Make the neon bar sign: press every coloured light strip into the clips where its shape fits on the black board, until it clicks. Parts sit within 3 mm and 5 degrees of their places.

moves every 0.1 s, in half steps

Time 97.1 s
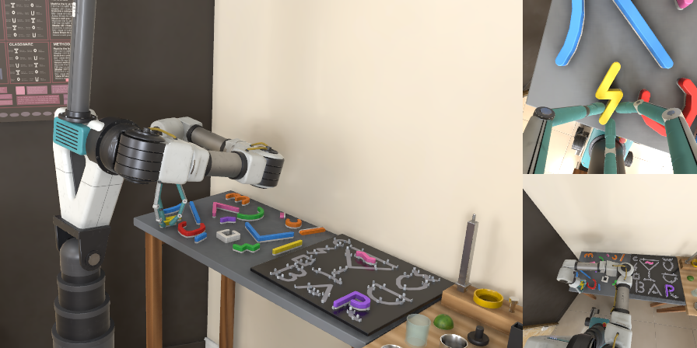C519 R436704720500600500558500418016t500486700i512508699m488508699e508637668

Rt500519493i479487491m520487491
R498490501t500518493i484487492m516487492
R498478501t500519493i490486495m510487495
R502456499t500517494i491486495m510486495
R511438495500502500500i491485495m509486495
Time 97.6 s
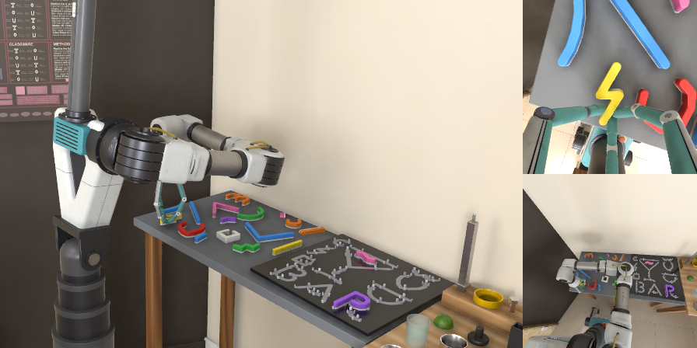C519 R437701720500600500558500418007t500488699i505507697m495507697e508636668

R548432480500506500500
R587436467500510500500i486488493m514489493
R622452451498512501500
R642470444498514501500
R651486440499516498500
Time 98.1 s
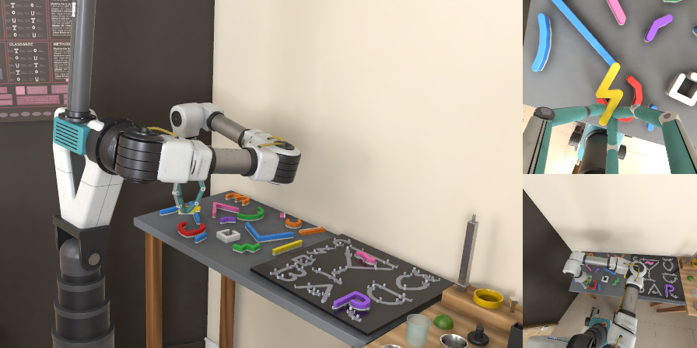C519 R455690713499600500552501415006t500487699i504507697m496507697e520630653

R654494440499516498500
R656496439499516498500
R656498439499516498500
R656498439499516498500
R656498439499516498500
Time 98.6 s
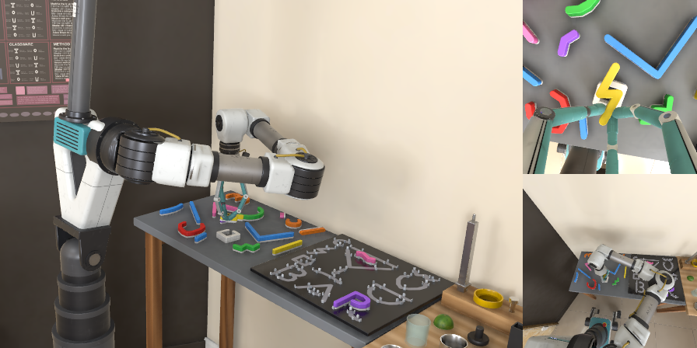C519 R488689700499600500542500409006t500487699i504507697m496507697e531628624

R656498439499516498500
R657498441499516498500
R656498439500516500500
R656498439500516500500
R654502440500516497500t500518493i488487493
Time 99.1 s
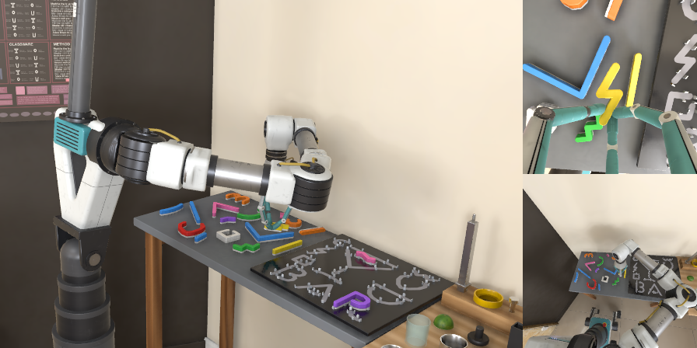C519 R521689687499600500531500405006t500487699i504507697m496507697e533626600

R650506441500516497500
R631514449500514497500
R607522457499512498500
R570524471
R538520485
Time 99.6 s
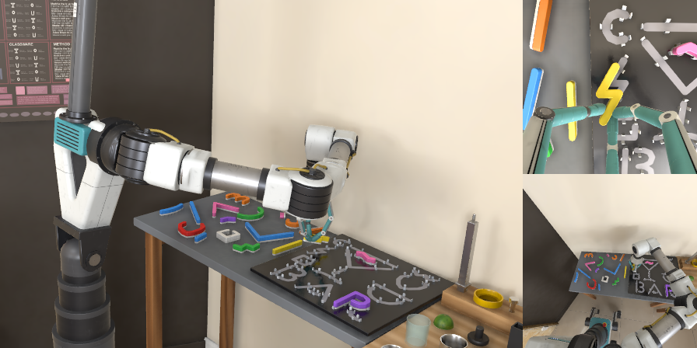C519 R547693677499600500522500402006t500487699i504507697m496507697e531625590

R513512493500502497500
R502504499
hold
hold
R494496502502500489500
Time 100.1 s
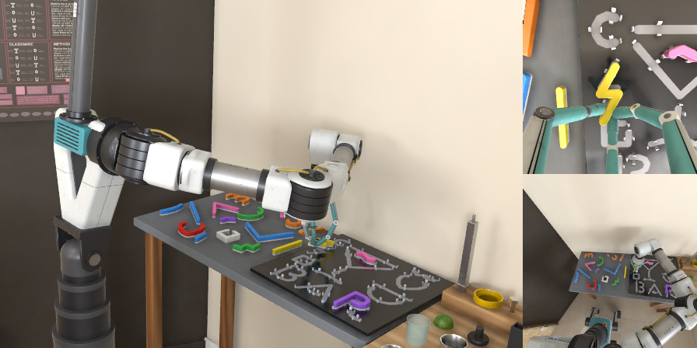C519 R549695676500600500521500402006t500487699i504507697m496507697e531626589

R491496501502500476500i489486493m512488493
R490498503504500468500
R490500503504500465500
R493506500504500475500
R494512499
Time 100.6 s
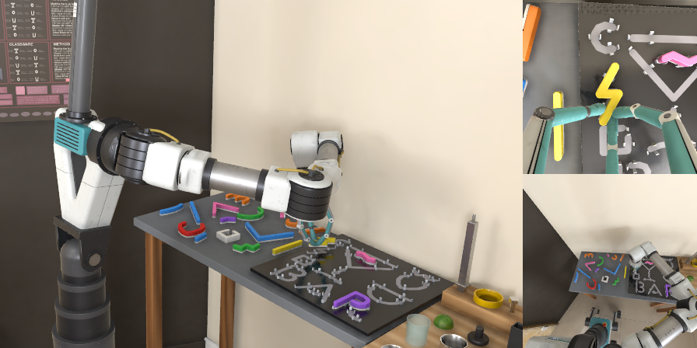C519 R549695677519598502521498402006t500487699i504507697m496507697e531625586

R497518500
R497518500
R497516502
R497514500
R497510500
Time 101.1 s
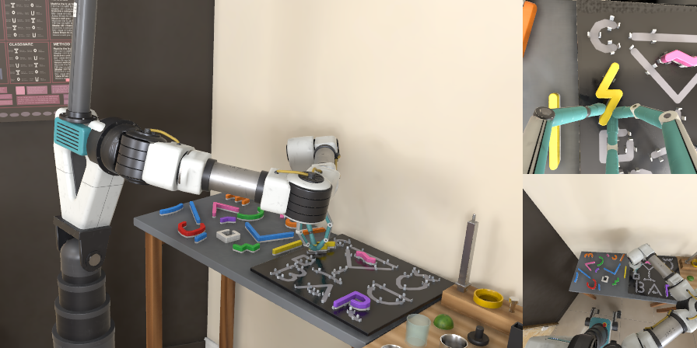C519 R549699677521598502521498402006t500487699i504507697m496507697e531626586

R497506500
R497502500
hold
hold
R498498501t500509497i494493497m506493497
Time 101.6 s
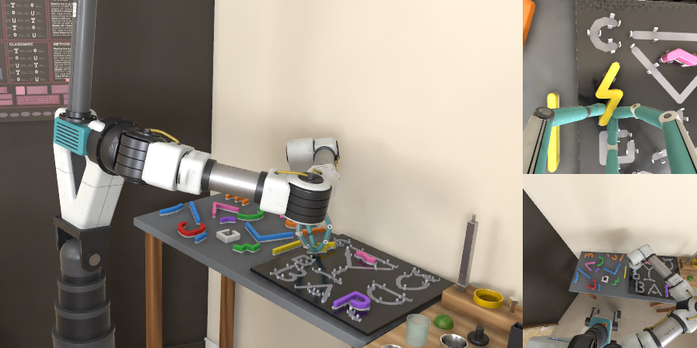C519 R549700677521598503521498402006t500487699i504507697m496507697e530626586

Rt500500501i500500501m500500501
R498496501t500499500i501500500m499500500e501494502
R498494501t500499500i502500500m499500500
R497490500t500498499i502500499m498500499
R497482500t500498500i502501500m498501500
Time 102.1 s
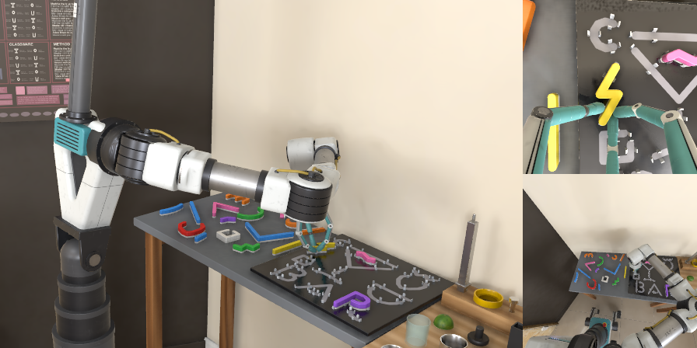C519 R549699677521598502521498402012t500484699i506508697m494508697e531626586

R497474500t500491500i512504501m489504501
R497468502498498501500t500490501i514505502m487505502
R499472506498490504500m488503502
R503480510496478508500t500498500i506501501
R510488517493464515500m497500501
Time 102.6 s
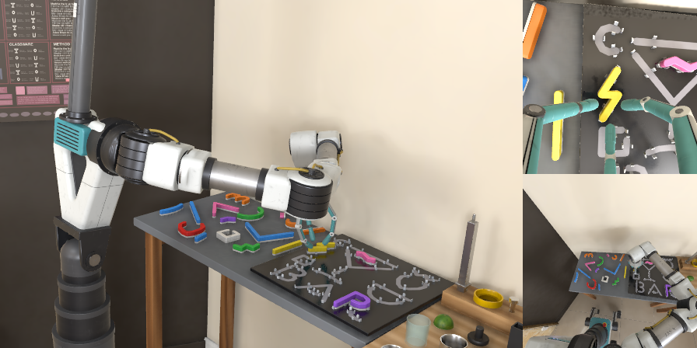C519 R549695678518598502528497404037t500475699i521513699m479512699e531624587

R512494523492450520500
R514496527495442524500
R514498527498440524500m499500500
R512500523500448520500
R508504519499460516500
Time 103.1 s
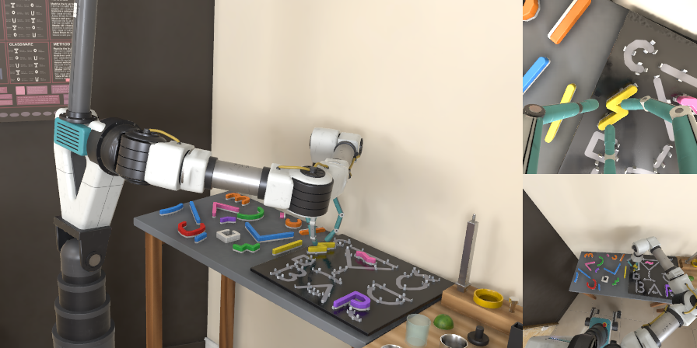C519 R552695683501600503563502422038t500475699i522512699m478513700e532625593

R503508510500476510500
R501512504
R498518501
R497520500
R497524500
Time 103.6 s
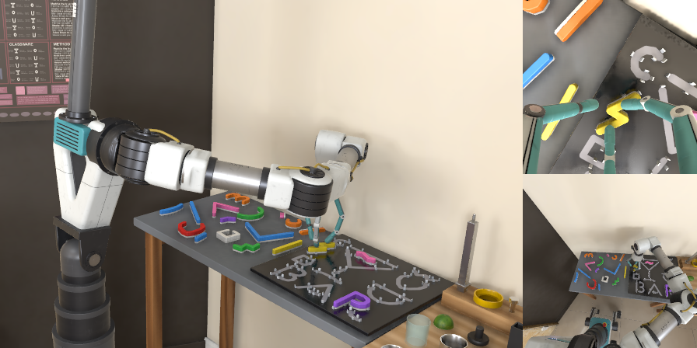C519 R552697684497600503568504427038t500475699i521512699m478513699e532626595

R497528500
R497528500i501501501
Ri502501502
hold
Rm501500502
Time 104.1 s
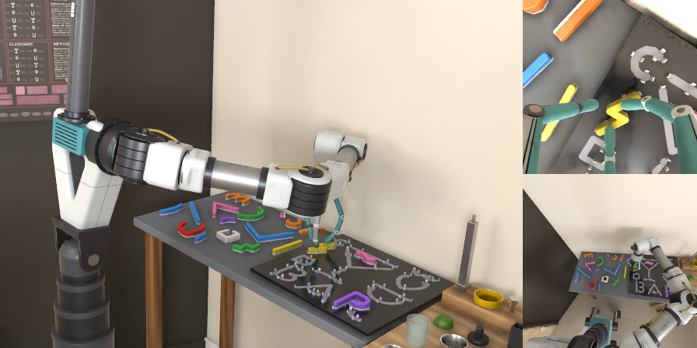C519 R552697684498600503568503427038t500475699i521513698m477513698e532627596

hold
Ri503501503m501500503
R496520498i502501502m499501502
R496512498t500506498i494496499m507496499
R487498499t500515496i484490495m516490495
R470480502500502500500t500520494i475486492m525486492
R436468507499502498500t500493503i505503503m495503503
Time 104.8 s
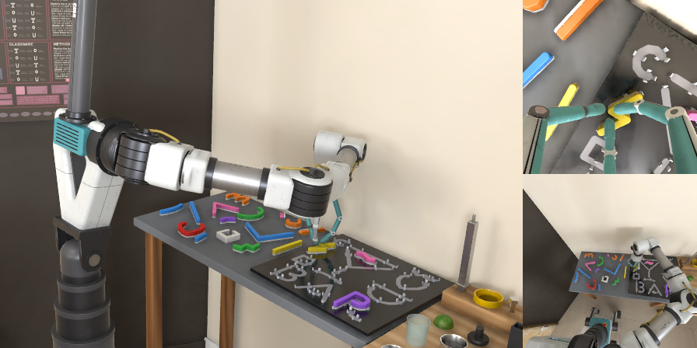C519 R551697684497600502568503427005t500490695i507504694m492504694e532627595

R398468512498504497500
R385492514496504495500t500485504i516509505m485509505
R400516516496504498500e501506514
R431528510
R462526505
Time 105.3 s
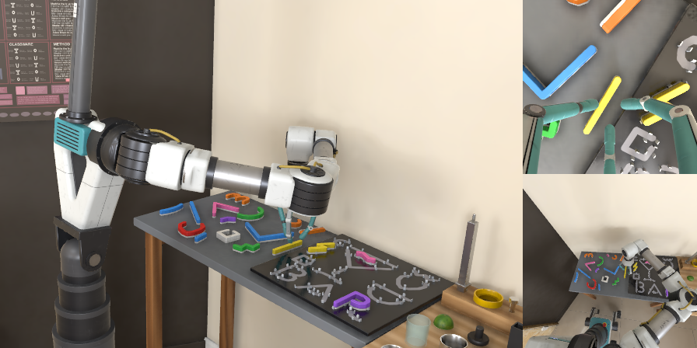C519 R532696687500600500566500425037t500475700i522512700m478512699e532626598

R481518501500502500500
hold
hold
hold
hold
hold
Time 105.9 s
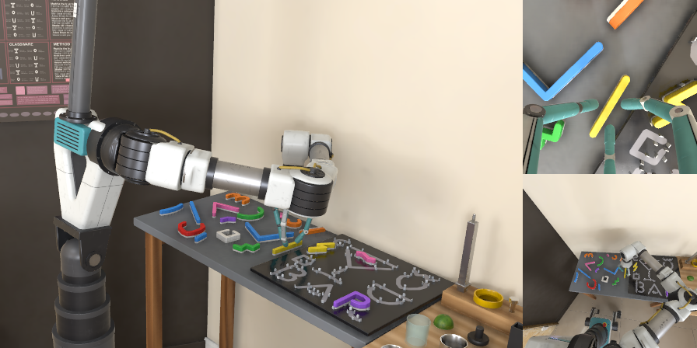C519 R530699687500600500566500424037t500475700i522512700m478512699e532627598

R497512500500498500500t500503500i497499500m502499500
R499526498t500505500i495498500m504498500
R499530498t500505500i495498500m504498500
R499522498t500505500i496497500m504498500
R497510500t500505500i496497500m504498500
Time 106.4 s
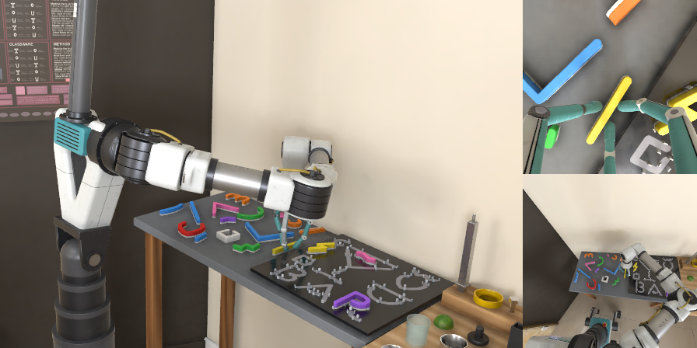C519 R530704686500600500566500425025t500481699i516509700m483510699e532629597

Rt500505500i496497500m504498500
R497500500t500505500i495498500m504498500
Rt500505500i495497500m504498500
Rt500500499i500499500m504497500
Rt500499500m504497500
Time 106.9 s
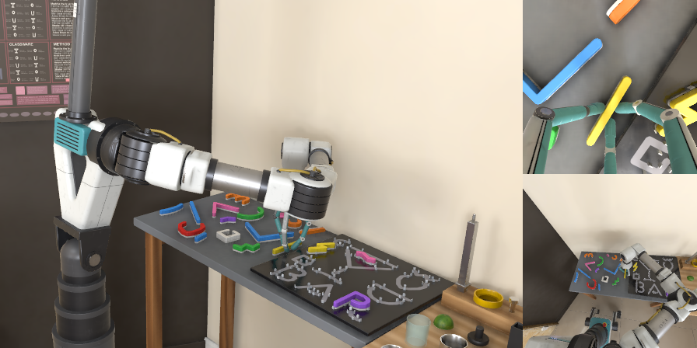C519 R530704686500600500566500425016t500485700i512508700m488508700e532629597

Rm505496500
Rm505497500
R496488501m505496500
R496476501m506496499
R497454502m502498499
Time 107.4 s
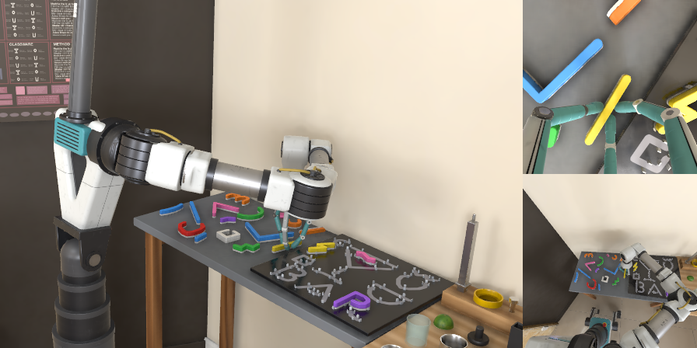C519 R530702686500600500566500425014t500483700i513507700m493505701e532629597

R502438496499504498500t500513495i485492494m514491493
R526432474499518498500t500524491i472484487m527483485
R553440447499538498500t500532486i465480480m536477477
R577456422500554500500i470481483m532476479
R592474409500564500500
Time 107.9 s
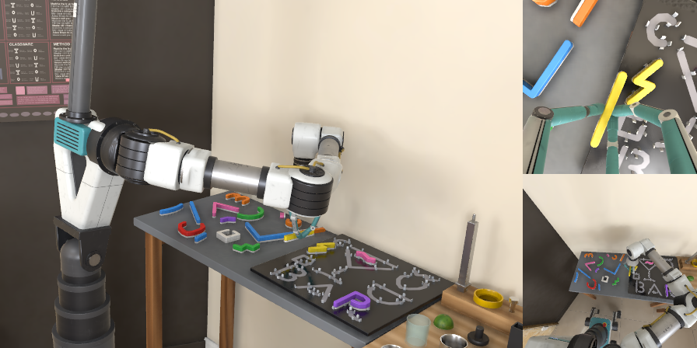C519 R539691678500600500549500413005t500486698i506504697m499506698e532624591

R599488401500570500500m532477479
R600494400500572500500
R600494400500572500500
R600496400499572498500
R600496400499570498500i471480483
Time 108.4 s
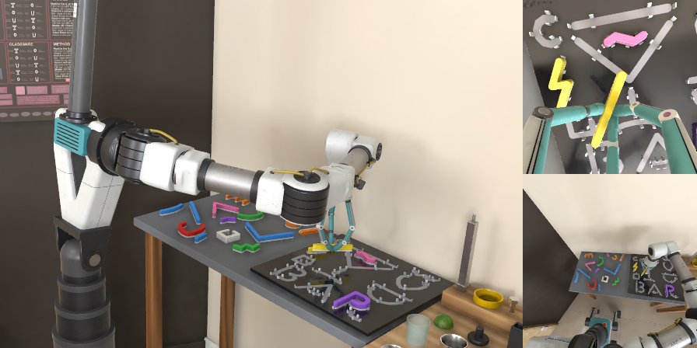C519 R561690657500600500499500400005t500487698i506505697m499506698e528622575

R600496400499572498500e484488455
R600496400499572498500e485484459
R600496400499572498500e488490469
R600500400499570498500e492494479
R598504404500568497500
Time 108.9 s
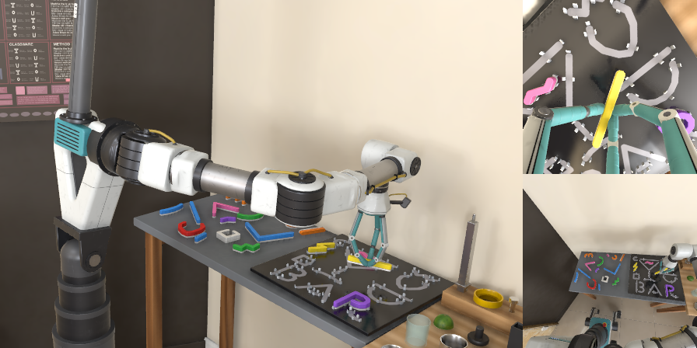C519 R582690636499600500450499414005t500487698i507504697m500506698e525620567

R587512412500562497500
R572518428499550498500
R545520453499534498500
R523516474499520498500i471479483
R507510490
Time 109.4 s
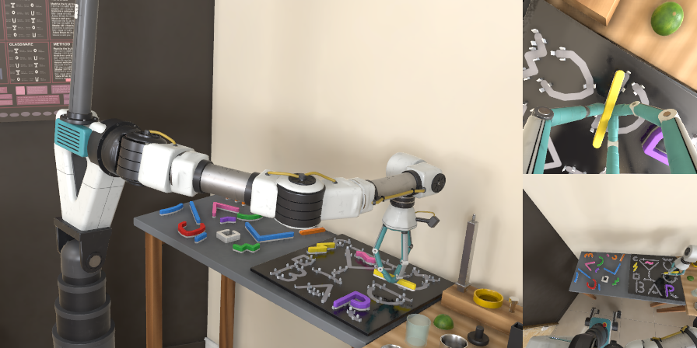C519 R594694624500600500427500432005t500486698i507504697m500506698e525620567

hold
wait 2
R497496500
hold
R496496501499504498500
R494496502498514497500
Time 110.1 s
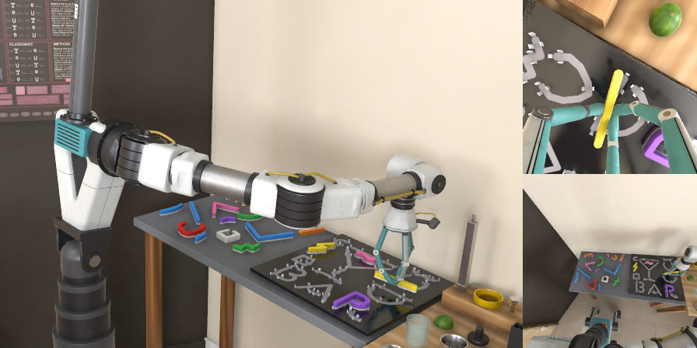C519 R595695623500600499426500433005t500486698i507504697m500506698e525620566

R492496503496522498500
R491498504495526496500
R489498505495526496500
R491498504495528496500
R492502503495522496500
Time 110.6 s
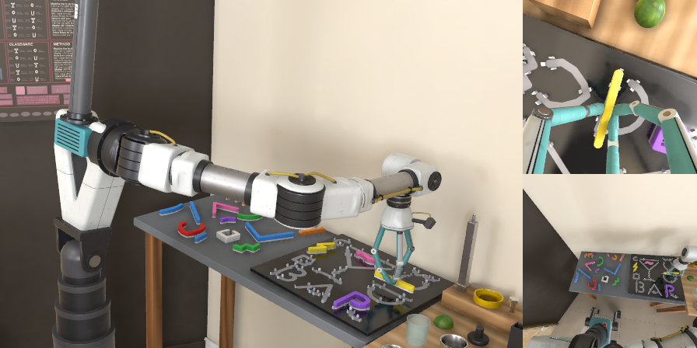C519 R594695624502600496415500447005t500486698i507504697m500506698e525620567

R494512502
R494520502499506498500
R496522501
R497518500
R497514500
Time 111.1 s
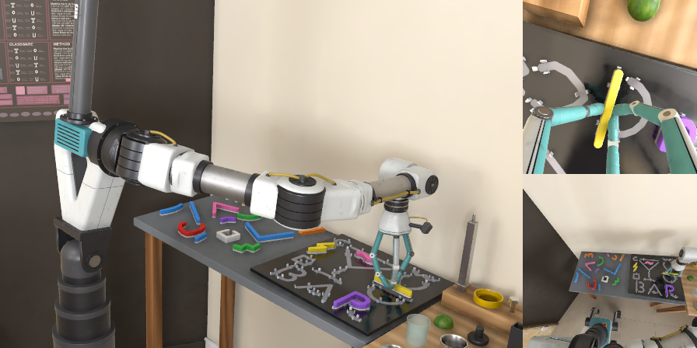C519 R593699624503600495412500452005t500486698i507504697m500506698e525622567

R497514500i471478483
R497514500
R497516500
R497520500
R497524500
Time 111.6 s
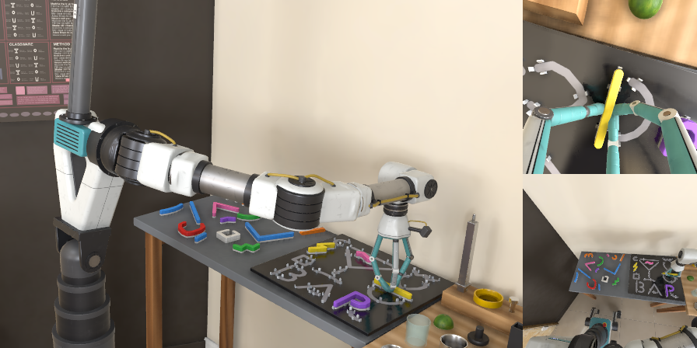C519 R593701624504600495412501452006t500487698i508504697m501506698e525622567

R497528500
R497528500i467482482
R497528500
hold
hold
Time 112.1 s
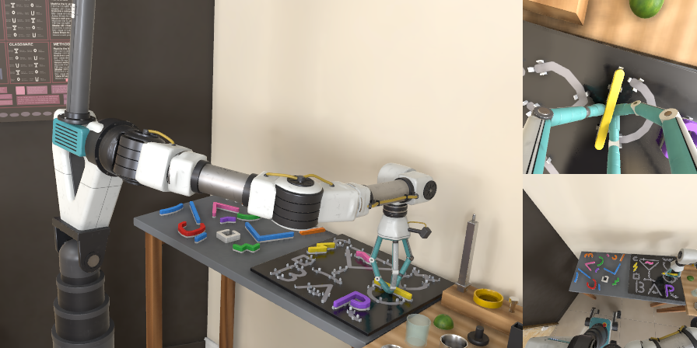C519 R593702625504600495412501452006t500488697i508505697m502507697e525623567

Rm529476481
hold
R496524498t500521492i474485488m522481487
R496514498t500507498i491495497m508493496
R496504498t500499500i500500501m499500500
R496502498t500499500i501501500m499501500
R496500498t500499500i501501500m498501500
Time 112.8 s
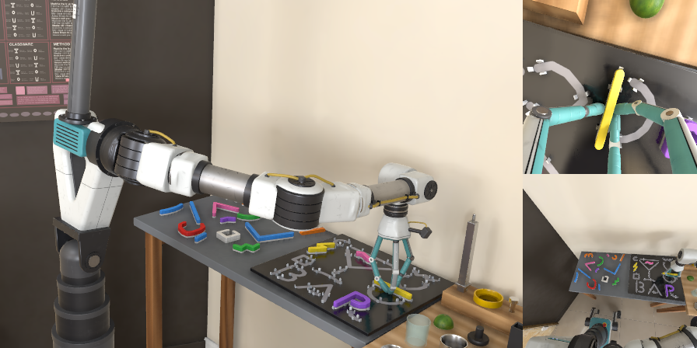C519 R593702625503600495412501452010t500486697i510506698m500508697e525623568

R496490498t500498500i502501500m498500500
R492478499t500494501i505503501m492502501
R480458507500496500500t500486502i509505501m480506502
R461442521500492500500t500488502i509505501m479505502
R424448548501482502500t500495501m487503501
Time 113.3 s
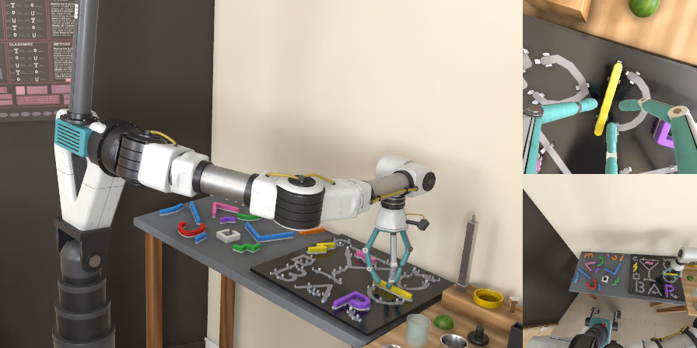C519 R590696626503600495414500450037t500472699i520511699m480513699e525621566

R387464572500474503500t500502500m496500500
R361480588501466504500m500499500
R350490594501464504500
R349496595501464504500e506502515
R349498595501464504500
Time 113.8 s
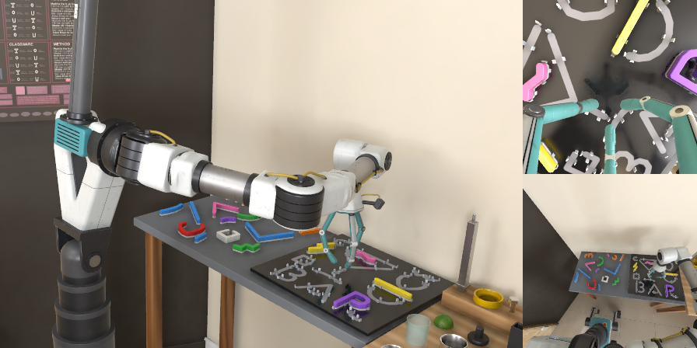C519 R562693645503600496428499431037t500475699i521512699m479513699e524621565

R349498595502464503500
R347498596502464503500
R349498595502464503500
R350498596501462504500
R350498596501462504500e525514588
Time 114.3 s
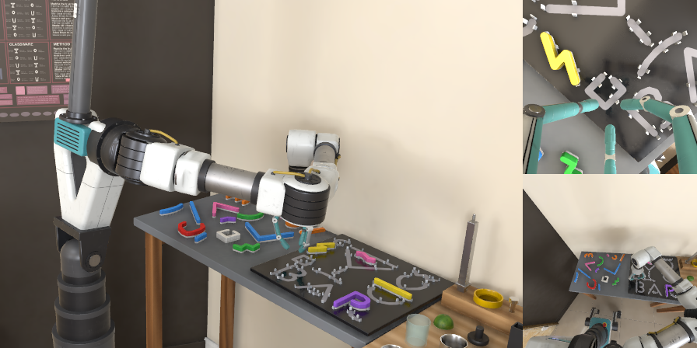C519 R531693665502600497449499414037t500475699i521512699m479513699e528623577

R349498595502464503500
R349496595502464503500
R349498595502464503500
R350502596502464503500
R354508591502464503500
